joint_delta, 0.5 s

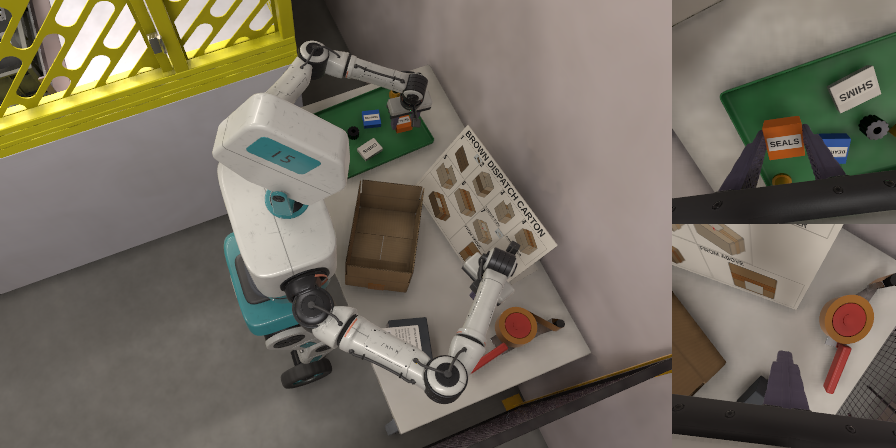R joints 97 52 -100 97 -86 85 24, 481 -279 167, 0 0 -100, 34 -94 0, 0. L joints 75 46 -87 79 72 -85 -60, 535 348 63, 2 17 -98, -100 8 -1, 53. Torso joints 384. Base. Camera 3 -551 1664, 12 37 -92, 94 -33 -1

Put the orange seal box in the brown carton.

R502500501500501502500500 L574495523669549380597490 T498 B500500500
